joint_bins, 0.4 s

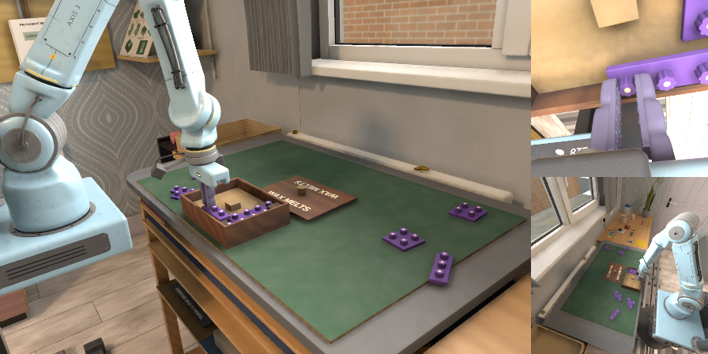R joints 19 30 -11 141 26 12 -60, 344 -153 68, 0 0 -100, 1 -100 0, 12. Torso joints 509. Base. Camera 17 -918 431, 49 79 -37, 83 -55 -8

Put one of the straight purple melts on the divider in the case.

135 131 136 129 132 122 126 33 128 128 128 128
